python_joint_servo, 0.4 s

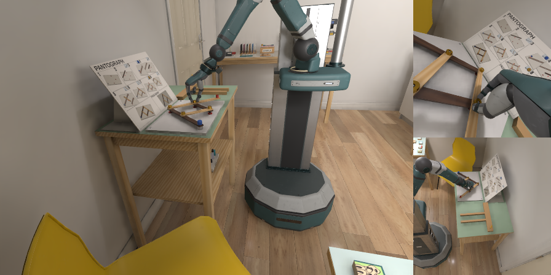R joints 66 28 116 -5 0, 296 -503 854, 2 -6 -100, 40 -91 6, 4, tips 15 33 124, 16 60 126, 7 44 67. Torso joints 556. Base. Camera 1284 -164 1174, -85 -25 -46, -25 97 -7
arm.servo_j([1.160, 0.492, 2.029, -0.085, -0.001])
arm.gripper.move(0.004)
arm.move_thumb(0.015, 0.033, 0.124)
arm.move_index(0.016, 0.060, 0.126)
arm.move_middle(0.007, 0.044, 0.067)
torso.move(0.556)
base.move(0.000, 0.000, 0.000)

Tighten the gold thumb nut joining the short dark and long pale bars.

arm.servo_j([1.161, 0.494, 2.030, -0.090, -0.002])
arm.move_thumb(0.015, 0.030, 0.124)
arm.move_index(0.016, 0.063, 0.126)
arm.move_middle(0.007, 0.045, 0.066)
